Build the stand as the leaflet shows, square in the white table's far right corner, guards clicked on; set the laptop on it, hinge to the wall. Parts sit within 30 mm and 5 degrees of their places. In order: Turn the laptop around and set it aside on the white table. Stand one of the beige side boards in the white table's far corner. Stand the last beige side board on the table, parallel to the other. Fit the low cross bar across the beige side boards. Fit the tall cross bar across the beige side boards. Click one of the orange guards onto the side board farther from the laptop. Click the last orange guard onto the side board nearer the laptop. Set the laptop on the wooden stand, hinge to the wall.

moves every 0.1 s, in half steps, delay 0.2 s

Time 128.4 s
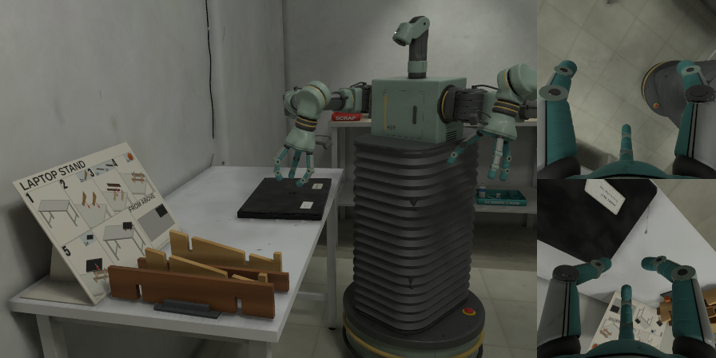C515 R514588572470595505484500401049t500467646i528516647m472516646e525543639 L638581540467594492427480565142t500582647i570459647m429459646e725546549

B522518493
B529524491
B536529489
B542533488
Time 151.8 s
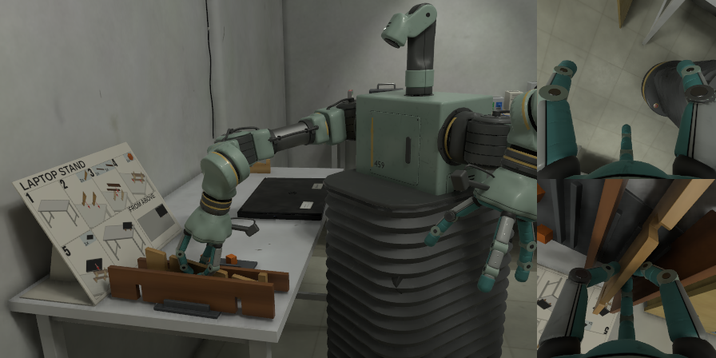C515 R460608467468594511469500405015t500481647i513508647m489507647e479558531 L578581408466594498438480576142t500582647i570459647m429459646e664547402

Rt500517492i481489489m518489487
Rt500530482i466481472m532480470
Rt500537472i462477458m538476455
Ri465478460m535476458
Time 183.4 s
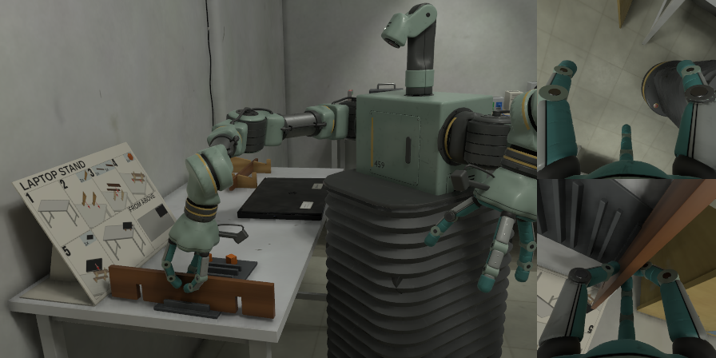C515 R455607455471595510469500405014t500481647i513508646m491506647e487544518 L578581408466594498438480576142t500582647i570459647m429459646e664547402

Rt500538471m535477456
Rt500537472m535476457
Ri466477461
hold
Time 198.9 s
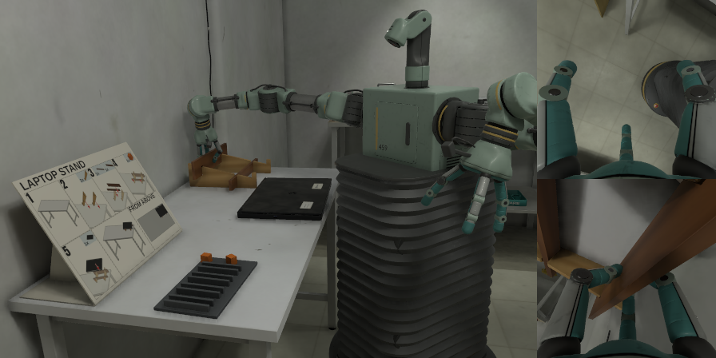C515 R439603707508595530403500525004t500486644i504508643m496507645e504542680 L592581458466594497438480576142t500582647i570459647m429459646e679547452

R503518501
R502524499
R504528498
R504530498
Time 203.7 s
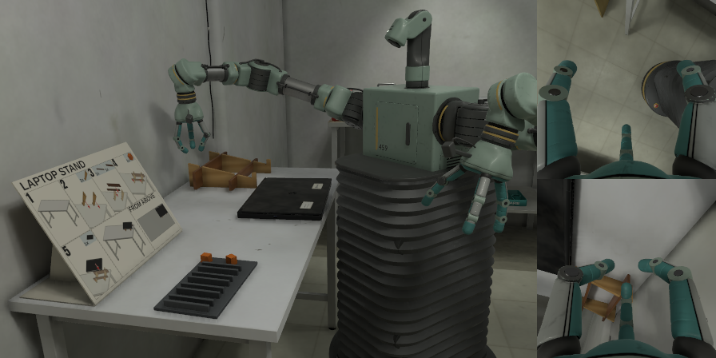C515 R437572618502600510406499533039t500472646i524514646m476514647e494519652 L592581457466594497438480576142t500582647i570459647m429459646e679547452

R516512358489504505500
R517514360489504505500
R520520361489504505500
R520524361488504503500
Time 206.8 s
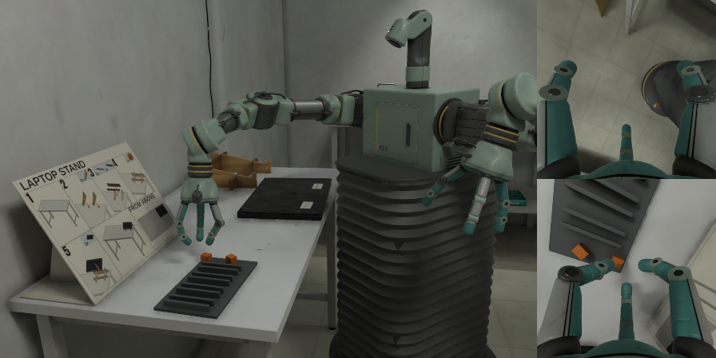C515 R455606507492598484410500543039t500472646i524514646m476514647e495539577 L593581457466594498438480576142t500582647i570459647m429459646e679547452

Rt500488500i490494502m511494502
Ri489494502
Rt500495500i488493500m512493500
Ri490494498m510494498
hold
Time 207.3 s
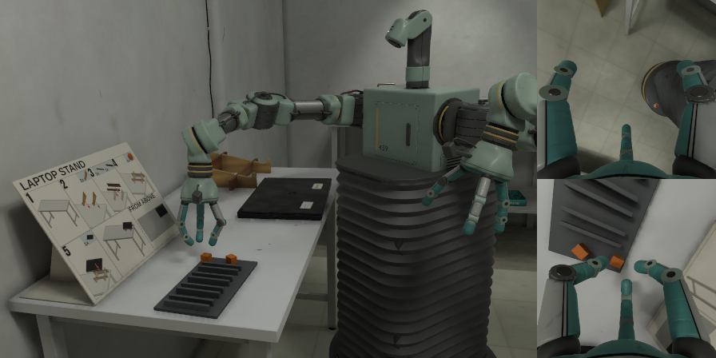C515 R455606507492598484409500543035t500462646i517510648m483510649e495539577 L593581457466594498438480576142t500582647i570459647m429459646e679547452

Ri497498499
hold
hold
R501512506
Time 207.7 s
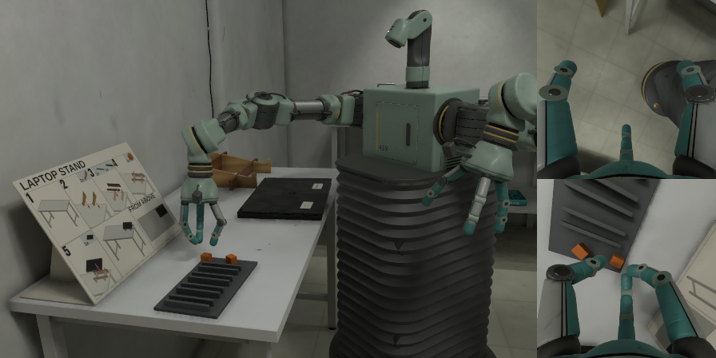C515 R455606507492598484410500543021t500461646i508504647m493504647e495539577 L593581457466594498438480576142t500582647i570459647m429459646e679547452

R500528509
R500544509499500498500e502524495
R500548509e500528491
R503542505
R505532502
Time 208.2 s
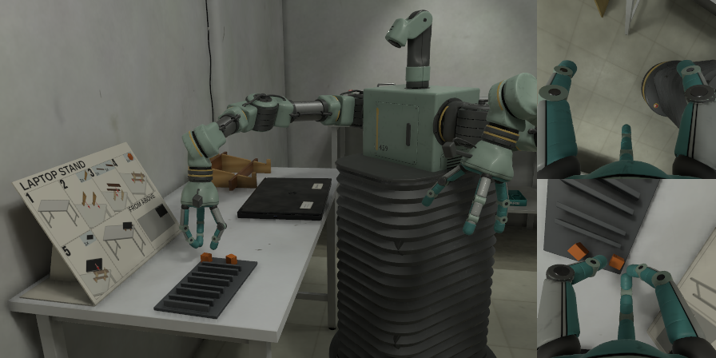C515 R455609508492598484409500542021t500461646i508504647m493504647e494541578 L593581457466594498438480576142t500582647i570459647m429459646e679547452

R505520502
R505510502
hold
hold
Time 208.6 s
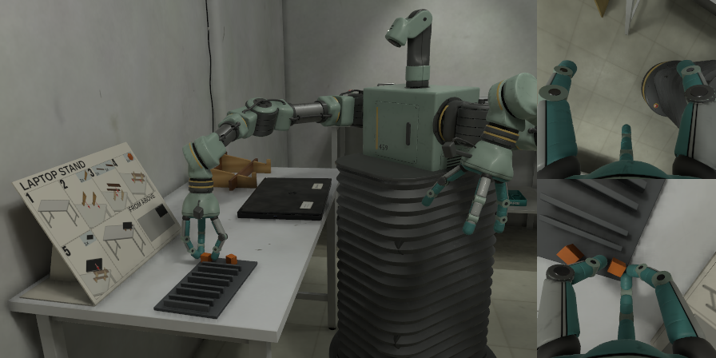C515 R455616508493598484409501543021t500461646i508504647m493504647e494544577 L593581457466594498438480576142t500582647i570459647m429459646e679546452

hold
Rt500504500i496498500m504498500
hold
Rt500504500
Rt500505500
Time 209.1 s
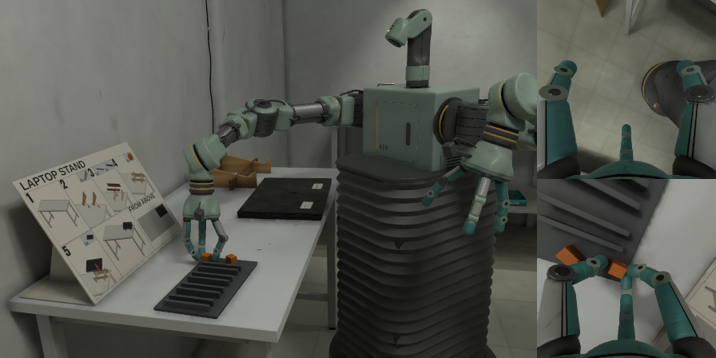C515 R455617508493598484409500543019t500463646i507504647m493504648e494544577 L593581457466594498438480576142t500582647i570459647m429459646e679546452

hold
Rt500505500
Rt500507498i488494493m512494493
Rt500522491i471484476m529484476
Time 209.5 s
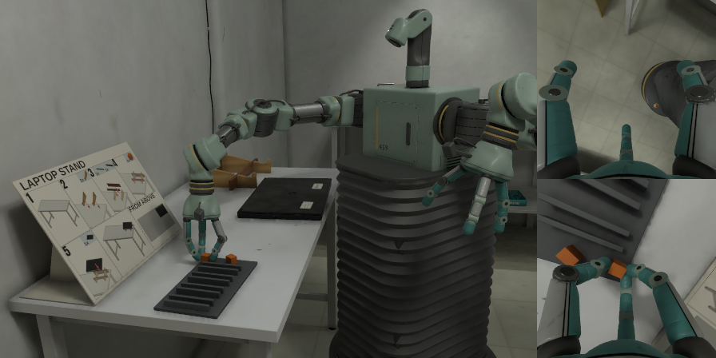C515 R455617508493598484409500543015t500468647i507503648m493503648e494544577 L593581457466594498438480576142t500582647i570459647m429459646e679546452

Rt500534481i460477455m541477454
Rt500538478i458477448m543476447
Ri457477448
hold
hold
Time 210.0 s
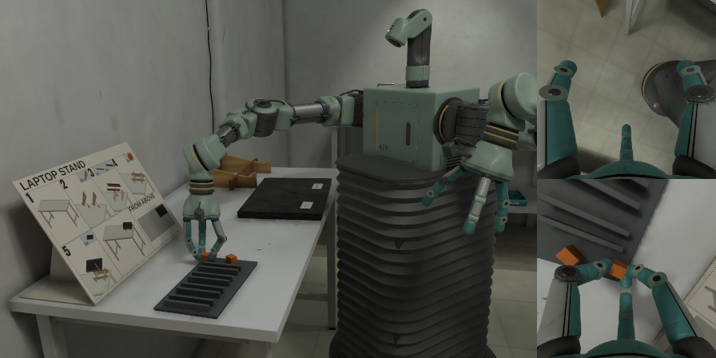C515 R455617508493598484409500543010t500471645i505501647m496501647e494544577 L593581457466594498438480576142t500582647i570459647m429459646e679546452

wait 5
R502474504
R501452511
R496436539
R493440576500498500500 L502496504
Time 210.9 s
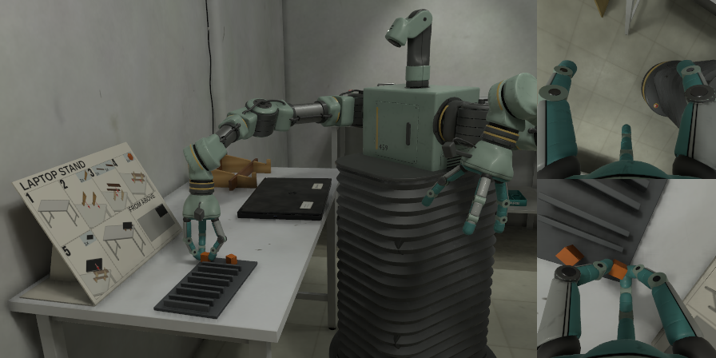C515 R455616508493598484409500543009t500471645i505502647m496502647e494544577 L593581457466594498438480576142t500582647i570459647m429459646e679546452

R487454611
R484466633500496500500
R485474644e468462636
R484478646500496500500
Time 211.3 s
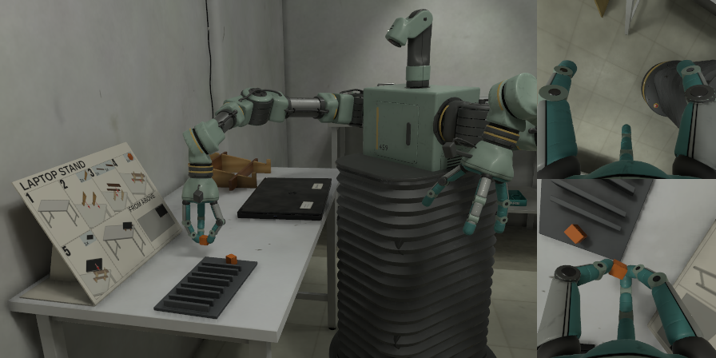C515 R454607517493598484409500542009t500471645i505502647m496502647e490536588 L593581457466594498438479576142t500582647i570459647m429459646e679546452

R486478647500496500500
R488480646
R491480647500496500500
R493482648
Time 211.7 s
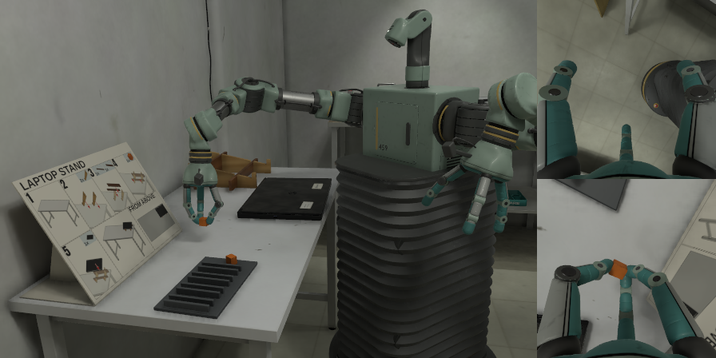C515 R451604539493598484408500540009t500471645i505502647m496502647e485530611 L593581457466594498438480576142t500582647i570459647m429459646e680547452

R498484648503496501500
R501484649
R505486650502496499500
R509488648500496500500
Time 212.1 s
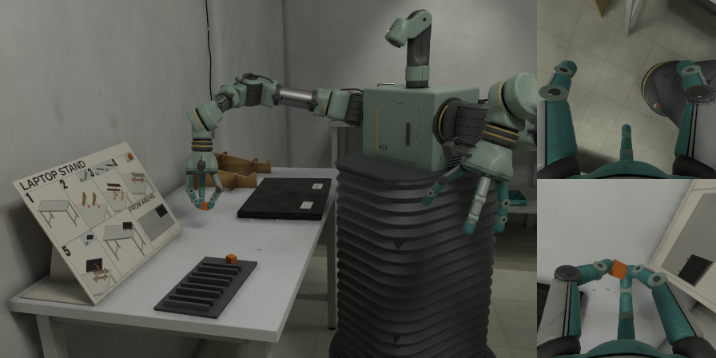C515 R450601563492598483408499539009t500471645i505502647m496501647e486529634 L593581457466594498438480576142t500582647i570459647m429459646e680547452

R512490646500496500500
R515490647500496500500
R517490646e555518614
R521490647500496500500e562520610
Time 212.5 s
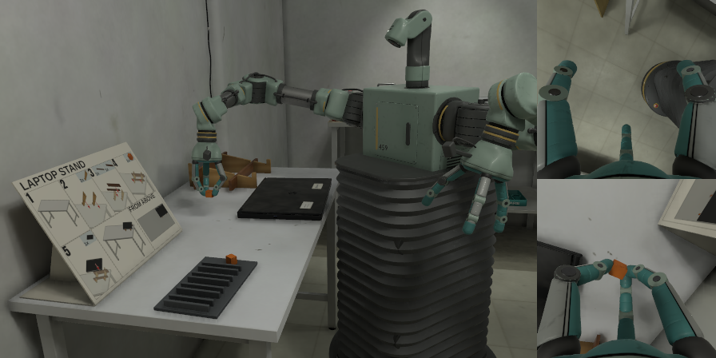C515 R450599586492598484407499537009t500471645i505502647m496501647e491530655 L593581457466594498438480576142t500582647i570459647m429459646e680547452

R525492645
R528494646503496501500
R529494645503496501500
R531494644
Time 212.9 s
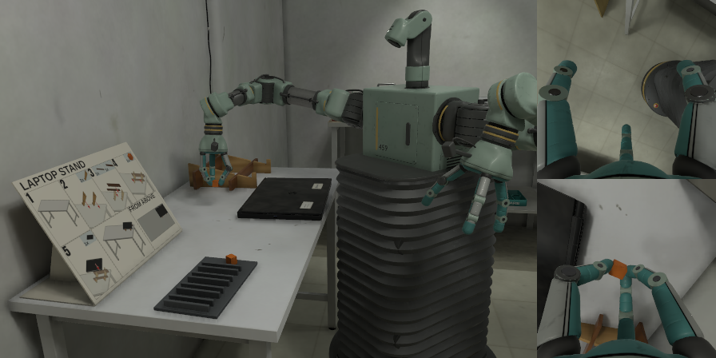C515 R453598610492598483406499535009t500471645i505502647m496501647e501533674 L593581457466594498438480576142t500582647i570459647m429459646e679547452

R535496643500496500500
R537496642500496500500
R539498643
R543500641502496499500
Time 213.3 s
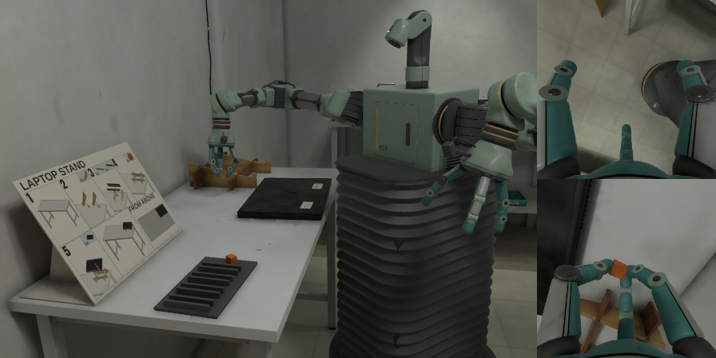C515 R458597633492598484406498533009t500471645i505502647m496501647e514541690 L593581458466594498438480576142t500582647i570459647m429459646e679547452

R545500640
R550502638503496501500
R552502637e580562536
R558504636503496501500e577562528
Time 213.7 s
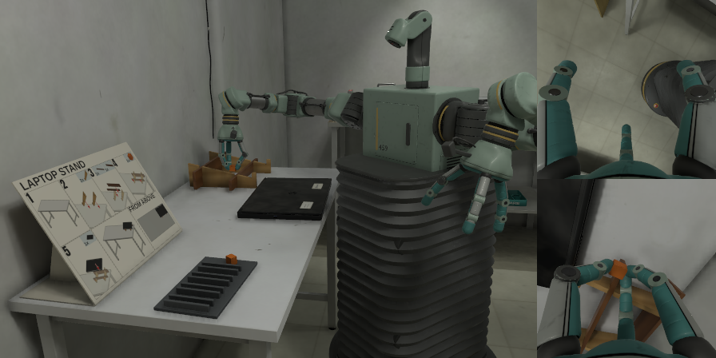C515 R464598655492598483405498531009t500471645i505502647m496501647e528552700 L593581458466594497438480576142t500582647i570459647m429459646e679547452

R560504635e574556523
R564506634500496500500e573548519
R565508631500496500500e569538517
R567508630e569522517
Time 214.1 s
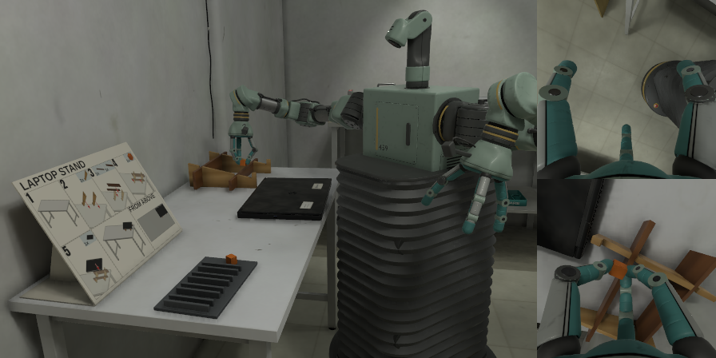C515 R472598677492598484404497529009t500471645i505502647m496501647e541562706 L593581458466594497438480576142t500582647i570459647m429459646e679547451

R568508629502496499500e569506517
R568508625e567498516
R564508616503496501500e557494513
R558506603e549492511
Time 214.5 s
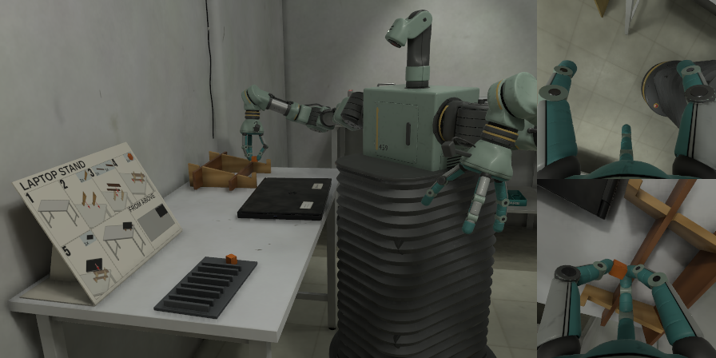C515 R482600698492598483404497527009t500471645i505502647m496501647e552567709 L592581458466594497438480576142t500582647i570459647m429459646e679547451

R548504586
R538502568
R525502544
hold
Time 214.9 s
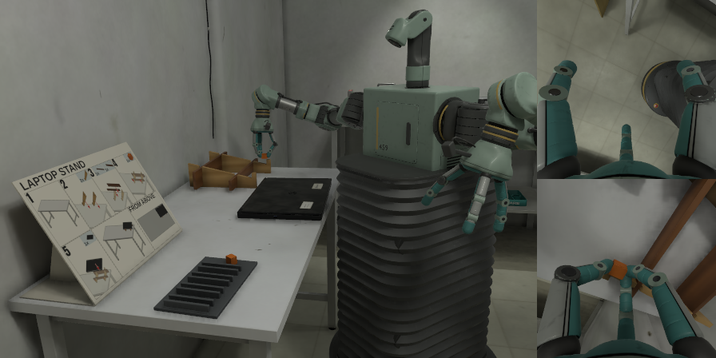C515 R492601716492598484403496525009t500471645i505502647m495501647e561566711 L593581458466594497438480576142t500582647i570459647m429459646e679547451

R506498508
hold
hold
hold
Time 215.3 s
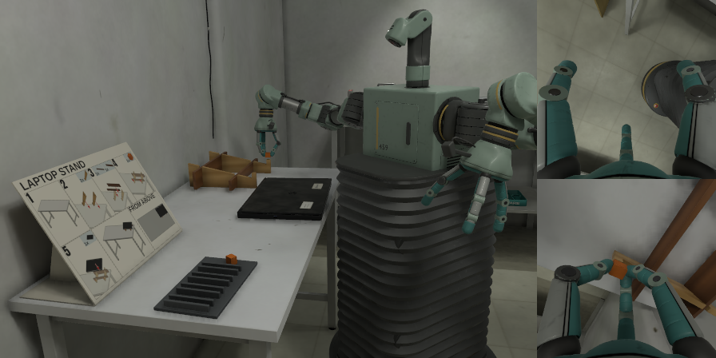C515 R494602721492598484403496525009t500471645i505502647m496501647e562566711 L592581458466594497438480576142t500582647i570459647m429459646e679546451

hold
R502498499
R503498497
hold
R503498497
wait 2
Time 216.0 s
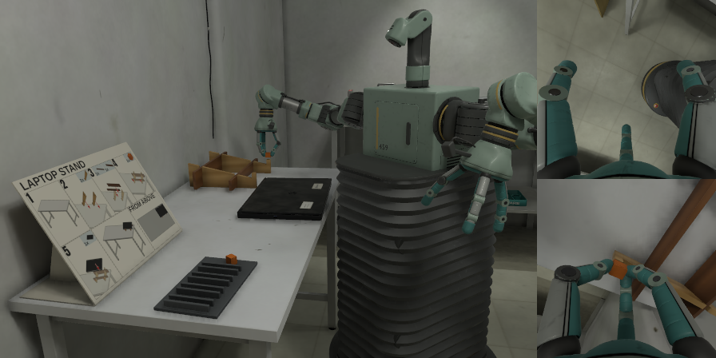C515 R494602721492598484403496525009t500471645i505502647m496501647e562566711 L592581458466594497438480576142t500582647i570459647m429459646e679546451

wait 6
R502500499497500499500
R502502499
R500504500
R500504500
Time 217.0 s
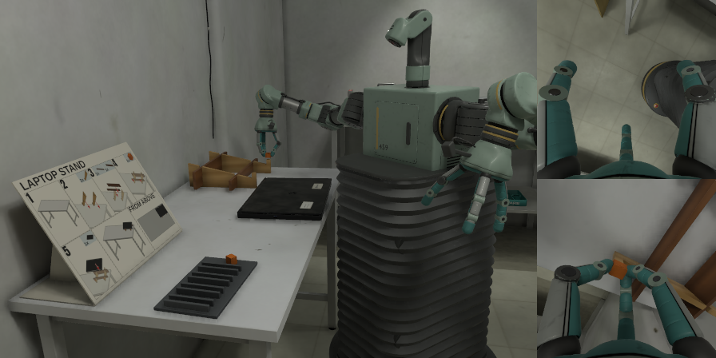C515 R495602721492598483403497525009t500471645i505502647m496501647e563566711 L592581458466594497438480576142t500582647i570459647m429459646e679546451

R500506500
R502508499
R502512499
R502514499
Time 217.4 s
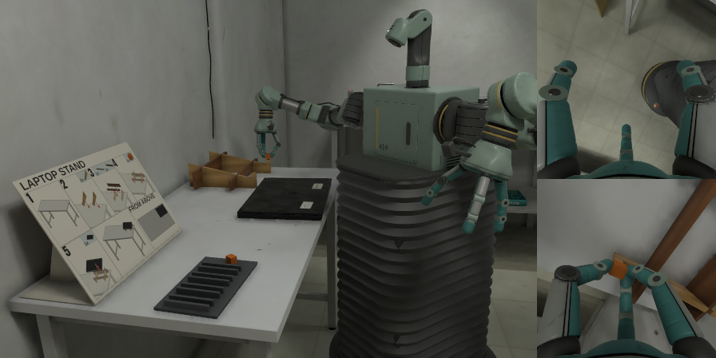C515 R494603721493598483403497525009t500471645i505502647m496501647e562566711 L592581458466594497438480576142t500582647i570459647m429459646e679546451

R503510501
R503508501499500498500
hold
hold
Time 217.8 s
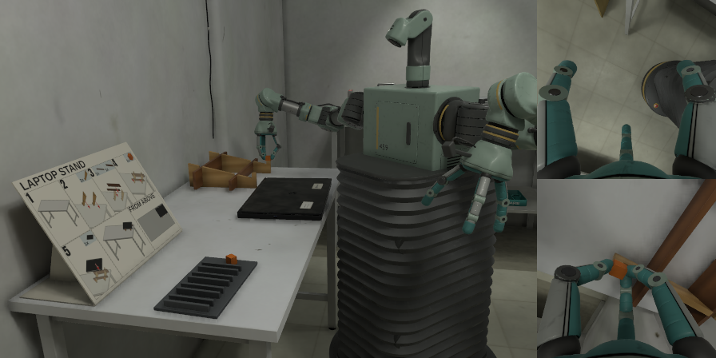C515 R494606721493598483403497525009t500471645i505502647m496502647e562568710 L593581458466594497438480576142t500582647i570459647m429459646e679546451

hold
R502506499
R502514499
R502522499e499526494
R503524501e499526494
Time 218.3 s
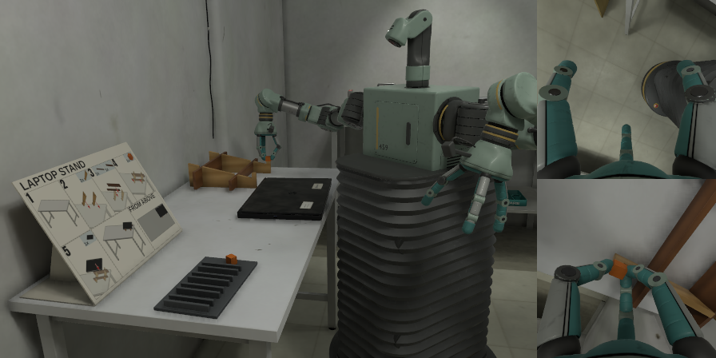C515 R494606721494598483403498525009t500471645i505502647m496502647e562568710 L592581458466594497438480576142t500582647i570459647m429459646e679546451

R503524501
R503528501
R503532501500500500500
R502536504
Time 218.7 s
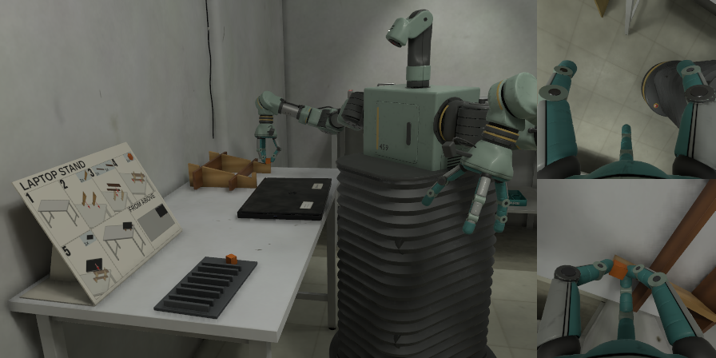C515 R494608721493598482403498525009t500472645i505502646m496502647e562570710 L593581457466594498438480576142t500582647i570459647m429459646e679546451

R502536504i458476449
R502534504t500535480
R502524504
R502512504
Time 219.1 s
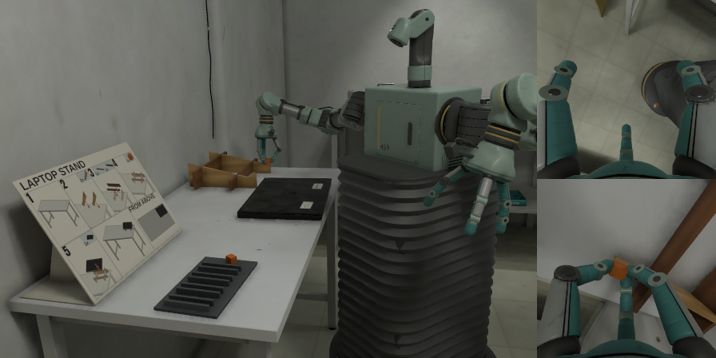C515 R494609721493598483403497525009t500472644i505502646m496502646e561571710 L593581457466594498438479576142t500582647i570459647m429459646e679546451

R503500503
R503492501
R503488501
R503486501
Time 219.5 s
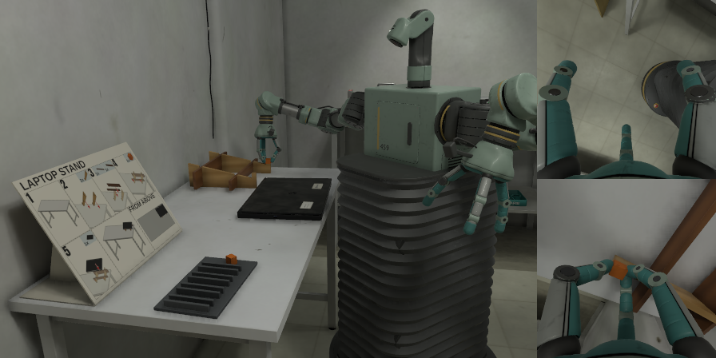C515 R494609721494598482403498525009t500471644i505502646m496502646e562570710 L593581457466594498438480576142t500582647i570459647m429459646e679547451

R502484499
R502486499
hold
hold
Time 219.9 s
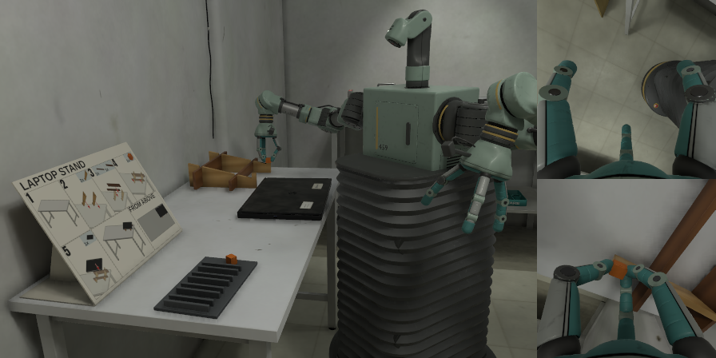C515 R494608721493598482403498525009t500471644i505502647m496502647e562569710 L592581458466594497438480576142t500582647i570459647m429459646e679547451

hold
R502500499m542477449
R502504499t500529487i468483467m532483467
R502506499t500514497i495498491m505498491
Rt500502502i517510500m483510500e497512497
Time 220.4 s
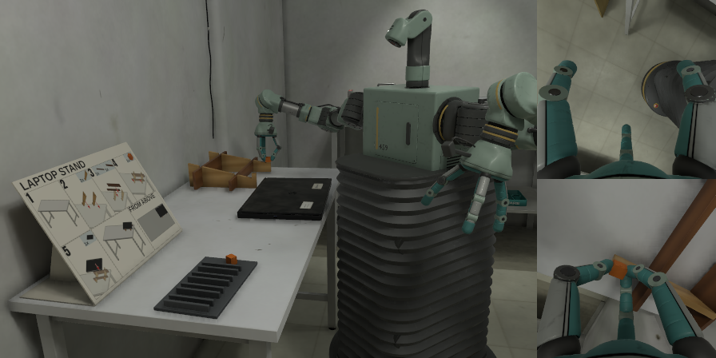C515 R494607721493598483403498525009t500471644i505502647m496502647e562568710 L592581458466594497438480576142t500582647i570459647m429459646e679547451

Rt500500502i519511501m481511501
Ri519508502m481508502
Ri510505501
Ri503502500m496502500
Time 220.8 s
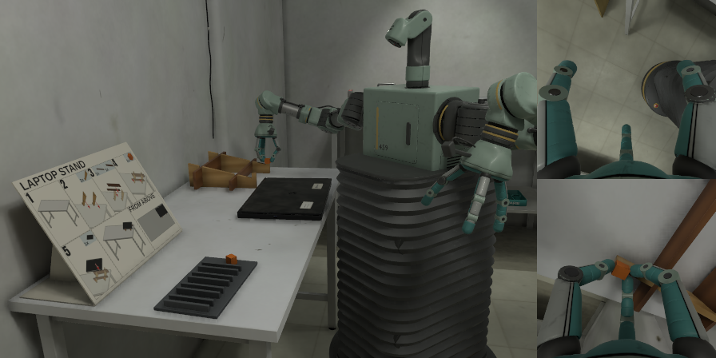C515 R494608721493598482403498525026t500472646i515510646m485510646e562570710 L592581458466594497438480576142t500582647i570459647m429459646e679547451

hold
Rm501500500
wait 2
R502472499
R499450494
R488436470500502500500
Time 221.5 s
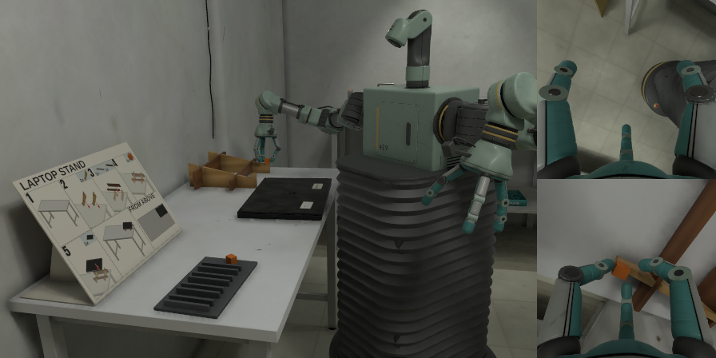C515 R494608721493598482403498525040t500472647i524515647m476514647e562570710 L592581458466594497438480576142t500582647i570459647m429459646e679547451

R476442438500506500500e487460506
R460460404500508500500e477470502
R450480382500510500500e468484497
R445496371500510500500e460488494
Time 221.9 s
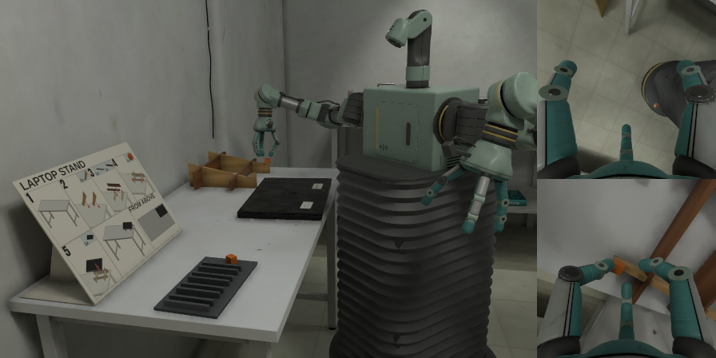C515 R493600717493598483404498526040t500472647i524515647m476514647e561564711 L593581458466594497438480576142t500582647i570459647m429459646e679547451

R443502366500510500500e447486491
R444504365498512501500e442482489
R446502364497512499500e436482485
R450502362498512501500
